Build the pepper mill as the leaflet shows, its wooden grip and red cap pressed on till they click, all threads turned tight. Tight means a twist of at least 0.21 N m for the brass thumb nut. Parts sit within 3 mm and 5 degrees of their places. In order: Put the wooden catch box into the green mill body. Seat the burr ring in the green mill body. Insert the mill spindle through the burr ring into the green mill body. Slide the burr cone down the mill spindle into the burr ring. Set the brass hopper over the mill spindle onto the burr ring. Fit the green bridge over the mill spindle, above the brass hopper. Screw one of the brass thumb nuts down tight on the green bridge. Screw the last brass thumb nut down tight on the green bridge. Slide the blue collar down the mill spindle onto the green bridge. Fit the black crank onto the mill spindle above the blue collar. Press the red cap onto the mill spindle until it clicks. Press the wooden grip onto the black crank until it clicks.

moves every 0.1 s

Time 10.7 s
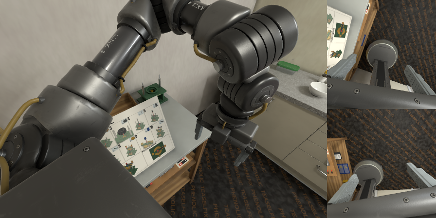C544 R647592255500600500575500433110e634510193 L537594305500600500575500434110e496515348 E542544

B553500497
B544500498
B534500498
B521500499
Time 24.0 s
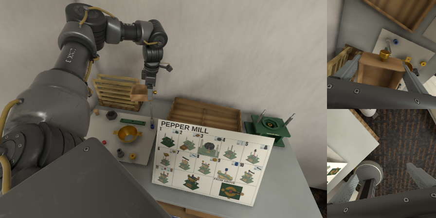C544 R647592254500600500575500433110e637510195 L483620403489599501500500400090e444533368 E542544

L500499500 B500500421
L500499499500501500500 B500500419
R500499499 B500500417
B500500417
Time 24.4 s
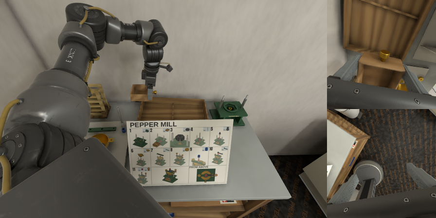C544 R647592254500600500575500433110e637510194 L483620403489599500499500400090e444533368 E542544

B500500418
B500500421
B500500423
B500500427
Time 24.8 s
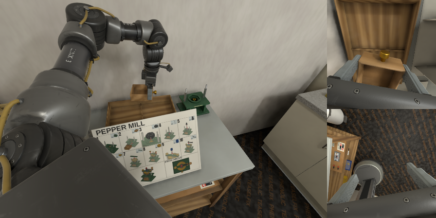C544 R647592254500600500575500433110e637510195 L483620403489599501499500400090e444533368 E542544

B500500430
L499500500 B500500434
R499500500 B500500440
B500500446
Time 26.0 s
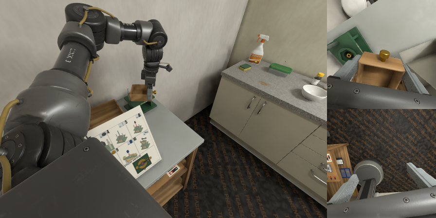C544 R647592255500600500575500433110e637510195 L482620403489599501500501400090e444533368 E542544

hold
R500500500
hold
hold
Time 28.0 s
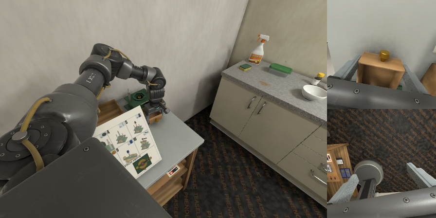C544 R647592255500600500575500433110e637510195 L487667401494599509417500445090e449561370 E542544

hold
L499500500
L497500503
L495500506
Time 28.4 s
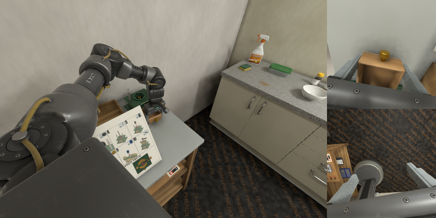C544 R647592255500600500575500433110e637510195 L486667402494599509417500445090e449561370 E542544

L494500507501500500500
L494500506
L494500504
L494499504
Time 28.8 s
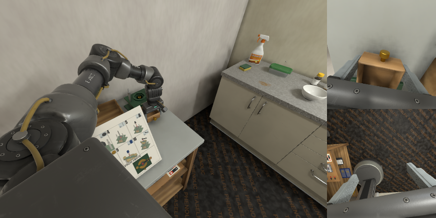C544 R647592255500600500575500433110e637510195 L483667405494599510417500445090e447562370 E542544

L494499507500498500500
L494499511500495500500
L494500516500492501500
L492500521500490501500
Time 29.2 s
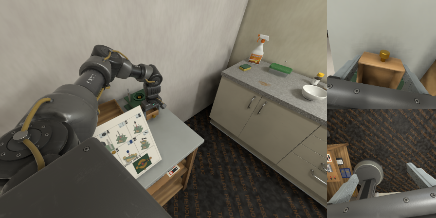C544 R647592255500600500575500433110e637510195 L481667411493599509421500438090e448562370 E542544

L487500523
L482500524501498500500
L483501521
L486501517
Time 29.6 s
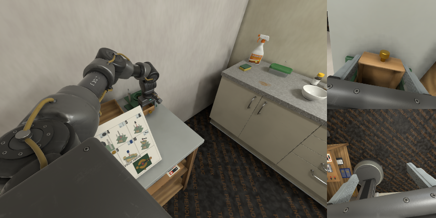C544 R647592255500600500575500433110e637510195 L474668420493599509424500435090e451565370 E542544

L492501509
L498500503
L500499500
hold
L500500500500500500514
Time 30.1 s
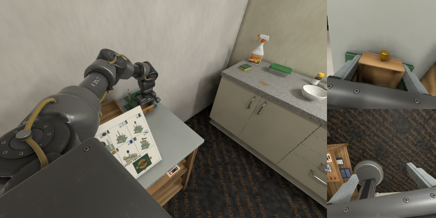C544 R647592255500600500575500433110e637510195 L473668422492599509424500435090e452566370 E542544

hold
hold
hold
hold
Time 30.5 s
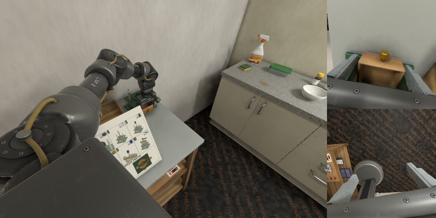C544 R647592255500600500575500433110e637510195 L473668422493599509424500435104e452566370 E542544

hold
L501500498
L508500490
L514499483
L510499487
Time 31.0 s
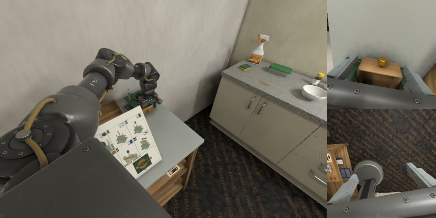C544 R647592255500600500575500433110e637510195 L476668418493599509424500435104e451565370 E542544

hold
L501500499
L501500500500500499460
L500500500500500500460
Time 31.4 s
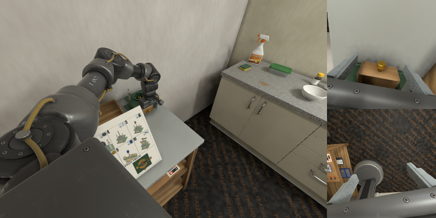C544 R647592255500600500575500433110e637510195 L477668417493599509424501435102e450565370 E542544

L500500500500500500460
L500500500500500500471
hold
hold
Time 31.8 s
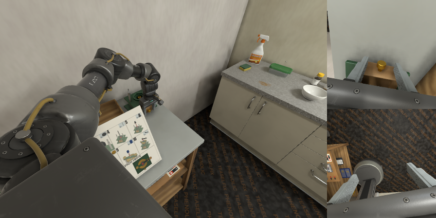C544 R647592255500600500575500433110e637510195 L477668417493599509424500435058e450565370 E542544

hold
L496500505
L492500510
L490500511
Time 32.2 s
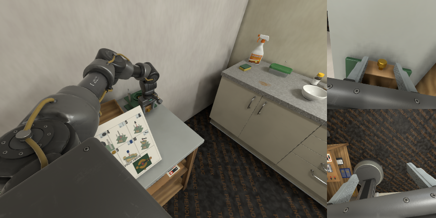C544 R647592255500600500575500433110e637510195 L475668420493599509424500435058e451565370 E542544

L491499510
L492500508
L494500506
L497500503
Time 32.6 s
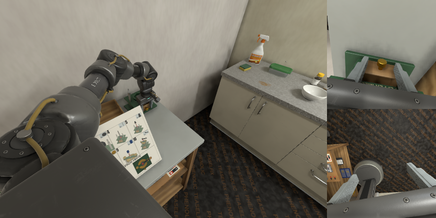C544 R647592255500600500575500433110e637510195 L472668423493599509424500435058e452566370 E542544

hold
hold
L505486494
L508472489500499500500e488474502
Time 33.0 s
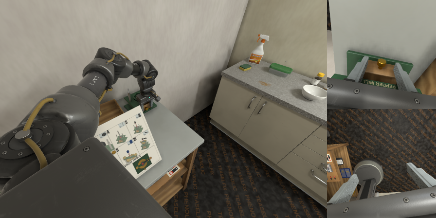C544 R647592255500600500575500433110e637510195 L473664421493599509424500435058e451565370 E542544

L507459487500494500500
L503454485499487499500
L502457481498479499500
L501465476498473499500
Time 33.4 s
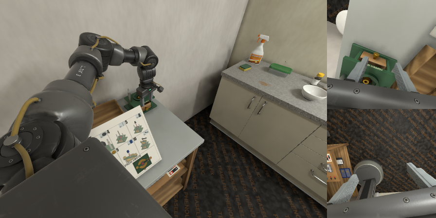C544 R647592255500600500575500433110e637510196 L475646414492599506441501419058e443553370 E542544

L502468475499471499500
L502469475499471498500e484481496
L502468474499471498500e486475495
L502469474498471499500e489476495
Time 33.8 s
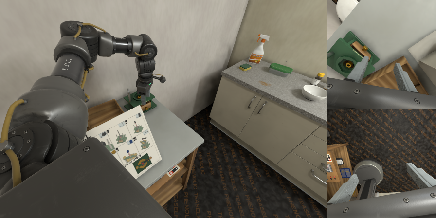C544 R647592255500600500575500433110e637510195 L476632403493600503481501402058e435544368 E542544

L502472478499474499500e491478495
L502478482499479499500e493484496
L501488490499488499500
L500497497
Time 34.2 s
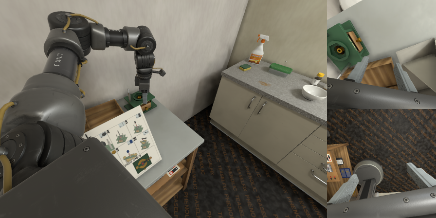C544 R647592255500600500575500433110e637510196 L476624397494600500505501400058e432537366 E542544

hold
hold
hold
B500500504
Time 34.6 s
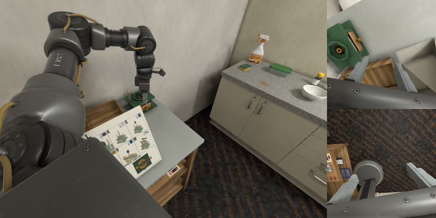C544 R647592255500600500575500433110e637510195 L476625397494600500506500400058e432537366 E542544

B500500512
B500500521
R499499502 L498501501 B500500530
B500500538
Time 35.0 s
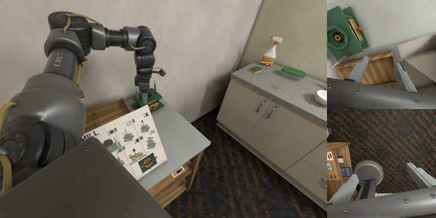C544 R647592255500600500575500433110e636510193 L476625397494600500505500400058e434538367 E542544

L498500500 B500500545
R499500500 B500500552
R499500500 B500500558
L499500500 B500500564
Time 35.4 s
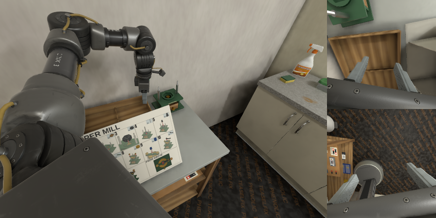C544 R647592255500600500575500433110e637510196 L476624397494600500505500400058e431538366 E542544

B500500569
R499499501 B500500572
L499500500500499500500 B500500576
B500500579
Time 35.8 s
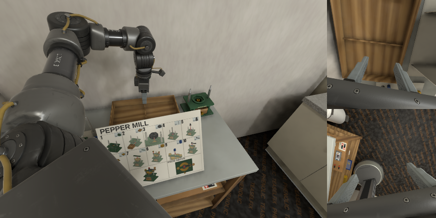C544 R647592255500600500575500433110e636510191 L476625397494600500506500400058e436538368 E542544

B500500580
B500500581
B500500582
R499500500 B500500580
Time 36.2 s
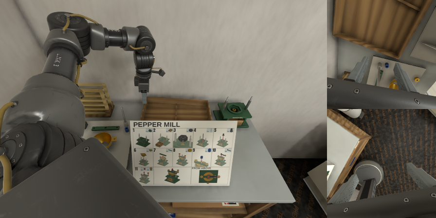C544 R647592255500600500575500433110e636510191 L476625397494600500506500400058e436538368 E542544

B500500578
B500500574
L500499499 B500500571
B500500567
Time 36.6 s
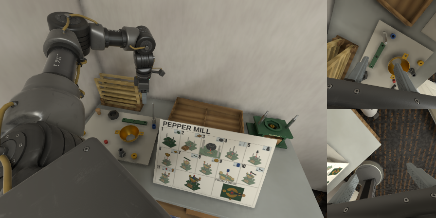C544 R646592255500600500575500433110e636510192 L476625397494600500506500400058e435538368 E542544

B500500561
B500500555
R501500499 B500500548
R501500498 L501499499 B500500541
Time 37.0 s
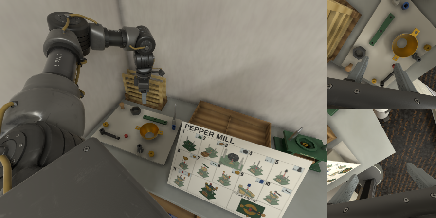C544 R647592255500600500575500433110e637510196 L476625397494600500506500400058e431538366 E542544

L502499499 B500500533
B500500525
R501500499 L501500500500501500500 B500500516
R501500498 L502500500 B500500508
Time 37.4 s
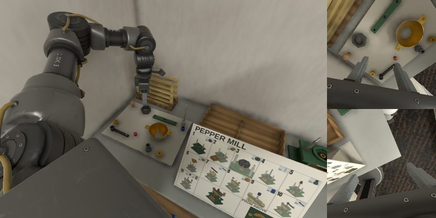C544 R647592255500600500575500433110e637510196 L476625397494600500506500400058e432538366 E542544

hold
hold
hold
L499500500
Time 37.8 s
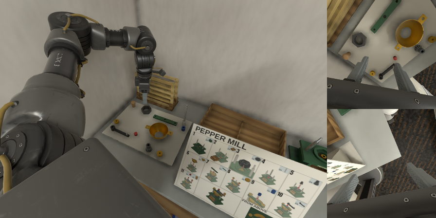C544 R647592255500600500575500433110e637510195 L476624397494600500505500400058e432538366 E542544

hold
hold
hold
L499510507500492500508
